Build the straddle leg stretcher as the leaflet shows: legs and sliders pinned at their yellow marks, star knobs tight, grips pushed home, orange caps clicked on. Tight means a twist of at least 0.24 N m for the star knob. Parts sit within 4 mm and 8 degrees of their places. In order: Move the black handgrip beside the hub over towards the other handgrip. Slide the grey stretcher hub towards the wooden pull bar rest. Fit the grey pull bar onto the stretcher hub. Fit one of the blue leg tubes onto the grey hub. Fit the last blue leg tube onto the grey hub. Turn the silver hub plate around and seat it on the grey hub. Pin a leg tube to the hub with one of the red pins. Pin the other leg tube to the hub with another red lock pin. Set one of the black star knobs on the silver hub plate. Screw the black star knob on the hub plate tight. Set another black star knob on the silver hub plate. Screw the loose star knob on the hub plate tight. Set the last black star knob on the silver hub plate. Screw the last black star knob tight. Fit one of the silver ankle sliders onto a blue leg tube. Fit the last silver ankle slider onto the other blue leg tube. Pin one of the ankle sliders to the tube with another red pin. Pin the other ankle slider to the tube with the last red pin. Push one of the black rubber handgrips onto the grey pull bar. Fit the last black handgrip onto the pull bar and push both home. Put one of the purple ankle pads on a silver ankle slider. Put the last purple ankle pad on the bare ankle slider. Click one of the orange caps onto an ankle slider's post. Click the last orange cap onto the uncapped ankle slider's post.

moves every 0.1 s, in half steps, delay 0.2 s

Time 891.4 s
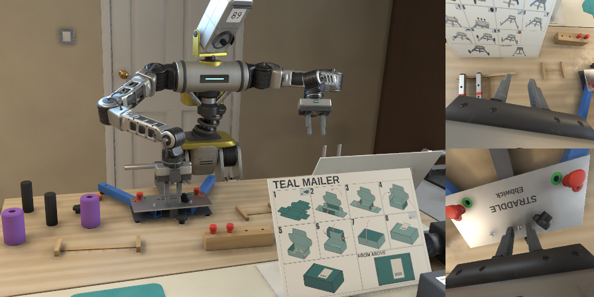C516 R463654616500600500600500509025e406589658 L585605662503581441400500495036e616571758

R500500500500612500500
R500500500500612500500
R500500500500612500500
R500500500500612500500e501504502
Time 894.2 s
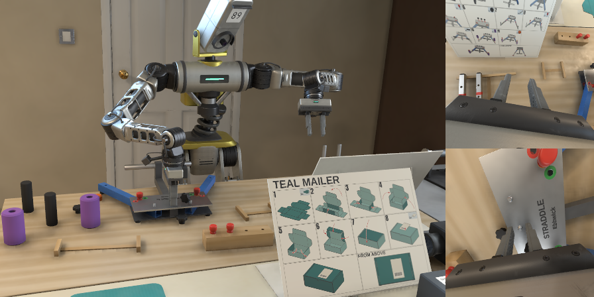C516 R463654616500600500478500598025e409602663 L585605662503581441400500495036e616571758

R500500500500504500500
R500500500500534500500e498498501
R500500500500560500500
R500500500500546500500
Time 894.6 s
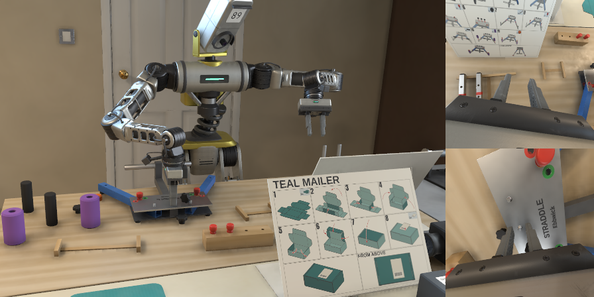C516 R463654616500600500482500598025e409603663 L585605662503581441400500495036e616571758

R500502500500518500500
hold
hold
R500500500500534500500
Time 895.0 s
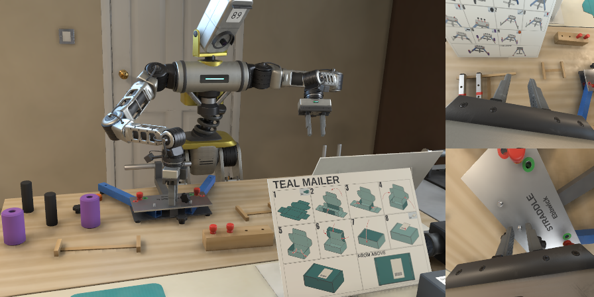C516 R463654616500600500509500600025e409603663 L585605662503581441400500495036e616571758

R500500500500564500500
R500500500500548500500
hold
hold
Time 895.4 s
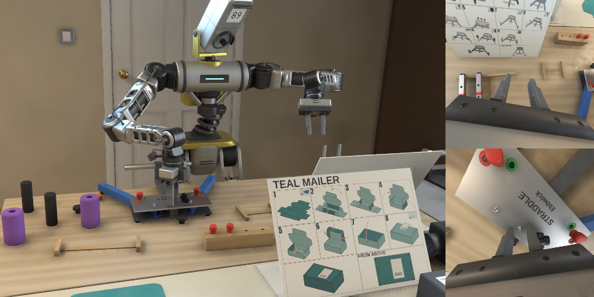C516 R463654616500600500537500593025e410604664 L585605662503581441400500495036e616571758

hold
R500500500500500500518
hold
hold
hold
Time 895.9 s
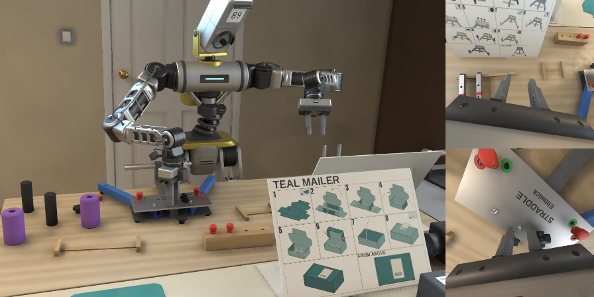C516 R463654616500600500539500592041e410605664 L585605662503581441400500495036e616571758

R500500500500474500500
R500500500500430500500
R500500500500400500500e490480493
R500500500500390500500
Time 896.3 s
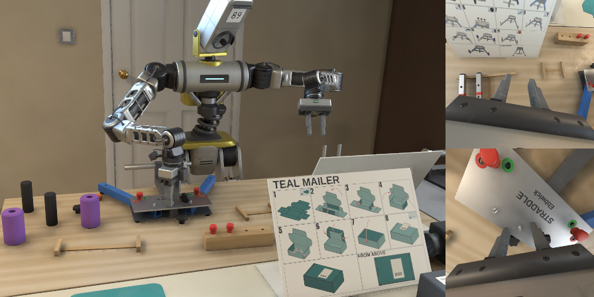C516 R463654616500600500526500597043e409604664 L585605662503581441400500495036e616571758

R500500500500388500500
R500500500500388500500
R500500500500388500500
R500500500500388500500
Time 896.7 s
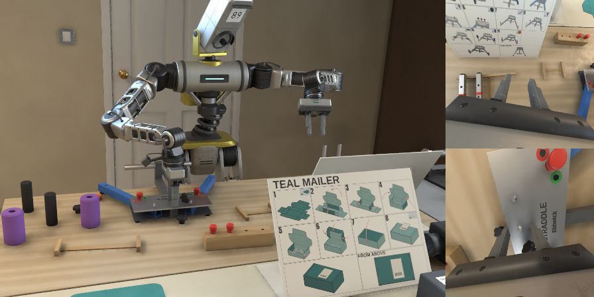C516 R463654616500600500447500585043e408600662 L585605662503581441400500495036e616571758

R500500500500388500500e495482494
R500500500500388500500
R499500498500412500500
R500500500500456500500
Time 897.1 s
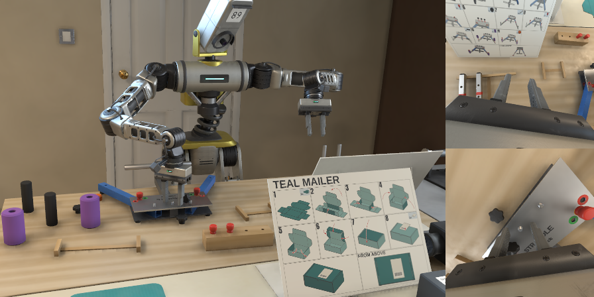C516 R463654616500600500402500517043e407597661 L585605662503581441400500495036e616571758

hold
hold
R500500500
hold
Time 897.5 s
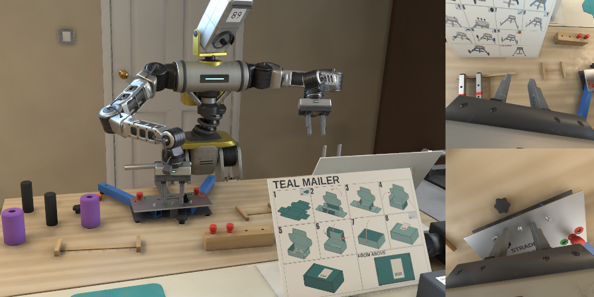C516 R463654616501600500401501488043e407597661 L585605662503581441400500495036e616571758

R499500503501502502500
R499500503501502502482
R501500502
hold
hold
